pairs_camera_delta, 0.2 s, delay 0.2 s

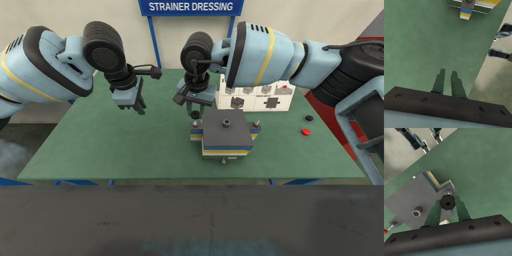R 14 -52 468, 0 58 81, -95 -26 19, 33. L -175 -67 445, 1 45 89, 1 89 -45, 16. Base. Head 0 54. Camera 568, 0 -58 -81

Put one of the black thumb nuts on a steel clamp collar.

R: position x=+0 y=+5 z=+7 grip=-33 | head pan=-0.1 tilt=+0.0
